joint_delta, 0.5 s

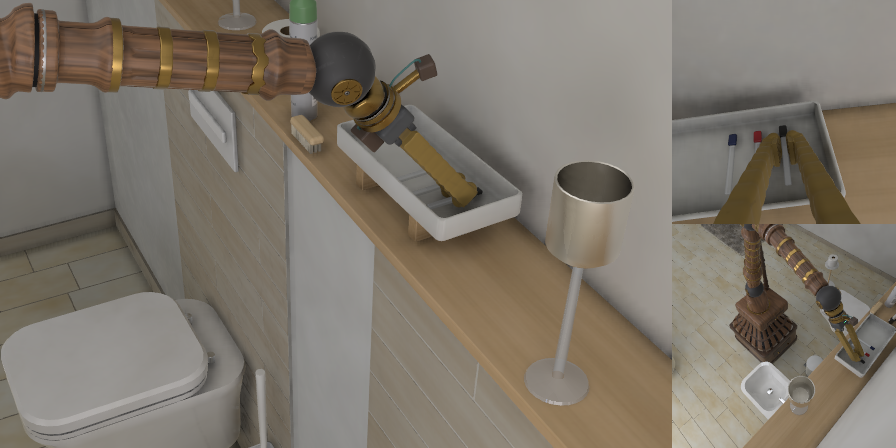R joints 10 12 89 12 40 -19, 957 -124 86, 64 3 -77, 4 -100 0, 8. Camera 218 -1172 934, 37 72 -59, 89 -45 1

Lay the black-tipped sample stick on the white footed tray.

R500501503500496500511
